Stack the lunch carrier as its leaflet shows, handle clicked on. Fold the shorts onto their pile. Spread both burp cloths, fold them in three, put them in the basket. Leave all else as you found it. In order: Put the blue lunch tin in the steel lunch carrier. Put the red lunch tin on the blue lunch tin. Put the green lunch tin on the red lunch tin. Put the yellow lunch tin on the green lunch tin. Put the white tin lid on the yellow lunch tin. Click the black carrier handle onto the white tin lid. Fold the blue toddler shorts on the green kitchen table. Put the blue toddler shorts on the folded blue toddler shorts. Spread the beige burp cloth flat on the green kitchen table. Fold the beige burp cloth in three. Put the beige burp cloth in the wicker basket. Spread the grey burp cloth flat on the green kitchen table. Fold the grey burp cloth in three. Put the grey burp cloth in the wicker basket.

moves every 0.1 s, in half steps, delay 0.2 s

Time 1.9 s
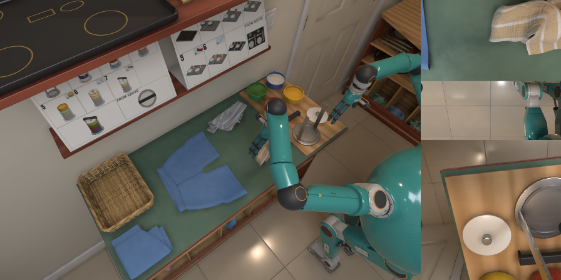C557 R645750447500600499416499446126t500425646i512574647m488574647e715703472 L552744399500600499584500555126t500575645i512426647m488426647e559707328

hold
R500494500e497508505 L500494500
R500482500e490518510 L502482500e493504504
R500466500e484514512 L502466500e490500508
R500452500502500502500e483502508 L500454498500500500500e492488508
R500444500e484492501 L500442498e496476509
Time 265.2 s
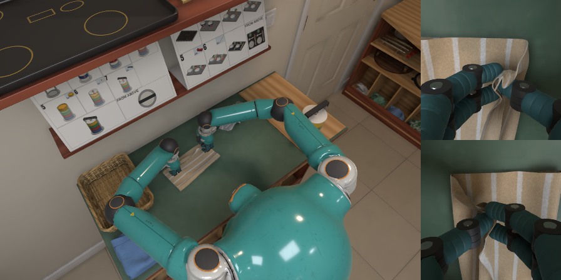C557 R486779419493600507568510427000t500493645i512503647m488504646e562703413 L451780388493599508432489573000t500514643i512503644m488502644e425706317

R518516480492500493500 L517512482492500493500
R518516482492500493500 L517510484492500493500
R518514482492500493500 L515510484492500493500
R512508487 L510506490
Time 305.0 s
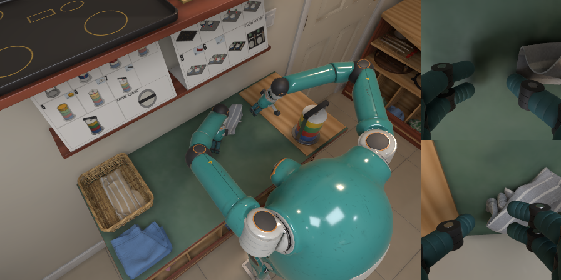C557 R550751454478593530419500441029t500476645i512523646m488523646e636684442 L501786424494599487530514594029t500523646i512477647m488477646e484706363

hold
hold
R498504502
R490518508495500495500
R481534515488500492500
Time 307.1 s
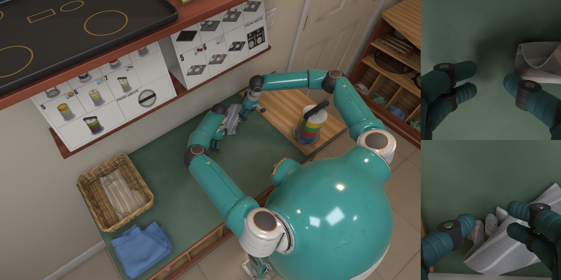C557 R539770463491599509432500426029t500476645i512523646m488523646e615697442 L501784425498600492525509596022t500519645i512480646m488480646e481705361

R495502503499466496500e489496498 L501498512505494497500i500497501
R495502503499466496500 L501500514503494497500
R492500502498466498500 L503502514503494497500
R495502503498466498500 L503502514503494497500
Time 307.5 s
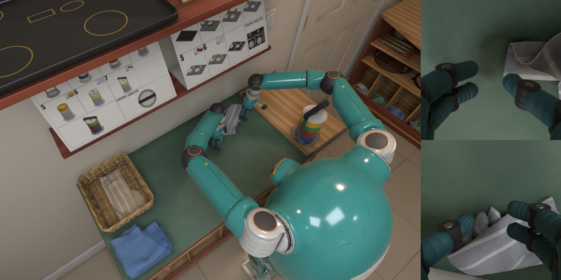C557 R538770463492599506454501411029t500476645i512523646m488523646e613696442 L501783427500600496521504598024t500521645i512480647m488480647e481705361

R495502503500466498500 L503502512503496497500
R495500503500466498500 L500502508
R494502501498466498500 L499504504502498500500
R494502501498466498500 L499504504
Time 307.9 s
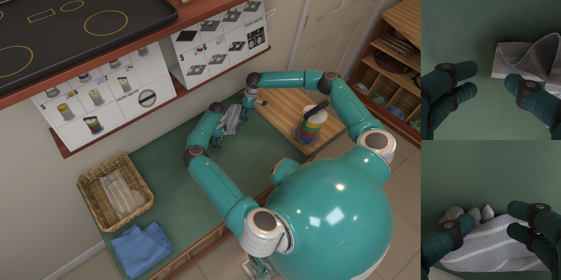C557 R537771464492600503478501402029t500477645i512523646m488523646e611698441 L502783430503600499517501598025t500521646i512480647m488479647e482706361

R495502503499466496500 L498504502
R497502503502466498500 L500504502500498498500
R496502501502466498500 L500504502
R496504501502466498500 L498504502
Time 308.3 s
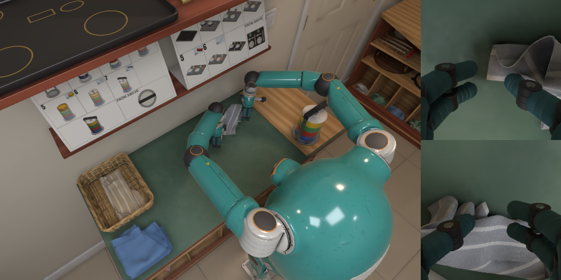C557 R536771465494600500504500400029t500476645i512523646m488523646e608699440 L502784431503600499516500599025t500521646i512480647m488479647e483706362

R496502501502466498500e487494497 L498504500
R496502501502466498500 L500506500
R496502501502466498500 L500506500
R496506501501466496500 L500506500
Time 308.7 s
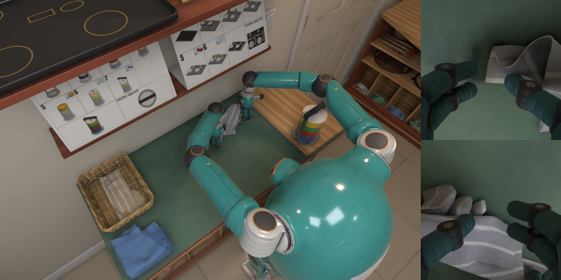C557 R535771465496600500530501405029t500476645i512523646m488523646e606698440 L501785431504600499516500599025t500521646i512480647m488479647e483707362

R496504501501466496500 L498504500
R496502501502466498500
R496502501502466498500 L498504500
R498502500502468498500 L500504502
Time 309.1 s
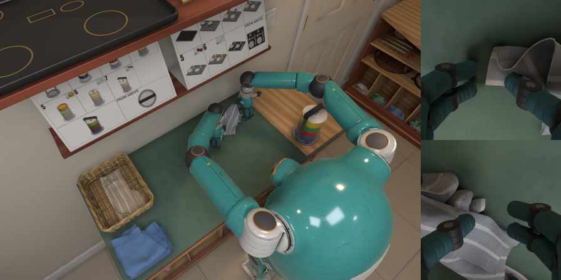C557 R534772465499600500553500415029t500476645i512523646m488523646e603699439 L501786431504600499516500599025t500521646i512480647m488479647e483707362

R498502500500480498500
R498502500500494500500
hold
hold
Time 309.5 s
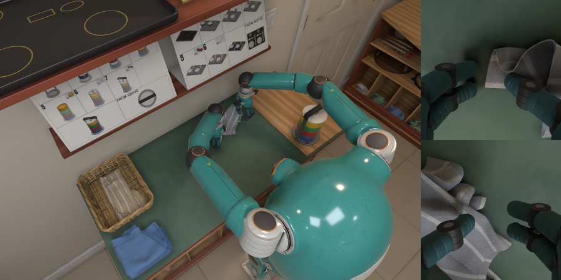C557 R534773465500600500568500427029t500476645i512523646m488523646e602700438 L501787432504600499516500599025t500521646i512480647m488479647e484708362

R503514493492504493500
R506530489485506489500
R505536487485506487500
R504532489487506487500
